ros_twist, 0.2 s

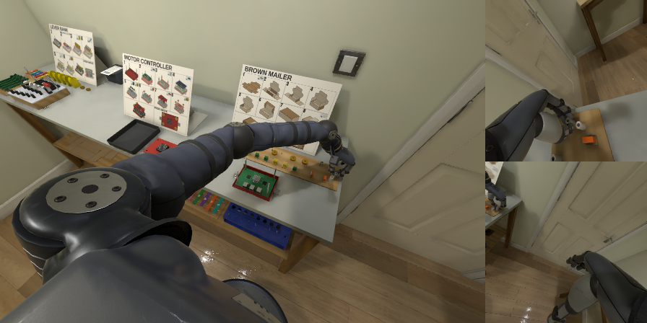R 357 -452 331, 0 0 -100, 100 0 0, 96, tips 15 -12 123, 21 106 124, 4 106 125, -13 107 122, -28 104 102. L 677 26 28, 0 0 -100, -54 84 0, 3, tips 16 -38 124, 24 -57 125, 7 -55 125, -10 -40 59, -21 -40 54. Base. Head 38 50. Camera 110 47 622, 50 40 -77, 62 -78 0

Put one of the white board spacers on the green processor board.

right_twist: {linear: {x: 0.000, y: 0.000, z: 0.000}, angular: {x: 0.00, y: 0.00, z: 0.00}}
right_gripper: {position: 0.096}
right_thumb: {thumb_x: 0.000, thumb_y: 0.000, thumb_z: 0.000}
right_index: {index_x: 0.000, index_y: 0.000, index_z: 0.000}
right_middle: {middle_x: 0.000, middle_y: 0.000, middle_z: 0.000}
right_ring: {ring_x: 0.000, ring_y: 0.000, ring_z: 0.000}
right_little: {little_x: 0.000, little_y: 0.000, little_z: 0.000}
left_twist: {linear: {x: -0.002, y: 0.003, z: 0.079}, angular: {x: 0.00, y: 0.00, z: 0.00}}
left_gripper: {position: 0.000}
left_thumb: {thumb_x: 0.000, thumb_y: 0.000, thumb_z: 0.000}
left_index: {index_x: 0.000, index_y: 0.000, index_z: 0.000}
left_middle: {middle_x: 0.000, middle_y: 0.000, middle_z: 0.000}
left_ring: {ring_x: 0.000, ring_y: -0.005, ring_z: -0.007}
left_little: {little_x: 0.000, little_y: 0.000, little_z: 0.000}
cmd_vel: {linear: {x: 0.000, y: 0.000}, angular: {z: 0.00}}
head: {pan: 0.00, tilt: 0.00}
